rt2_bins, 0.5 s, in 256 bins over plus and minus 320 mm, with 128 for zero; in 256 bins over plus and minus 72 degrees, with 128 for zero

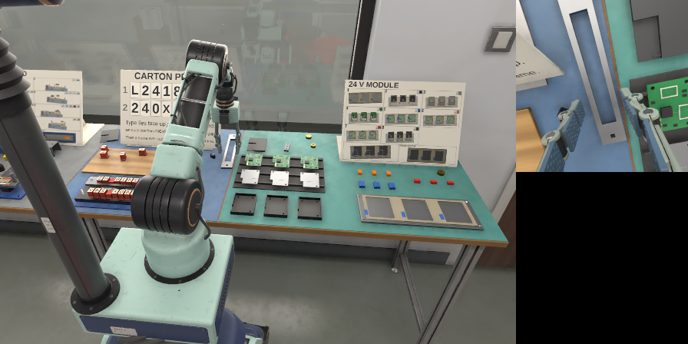R 665 19 33, 0 0 -100, 6 -100 0, 55. Base. Camera -451 -235 746, 80 10 -59, 11 -99 -2

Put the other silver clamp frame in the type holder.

0 128 128 122 128 128 128 196 128 128 128
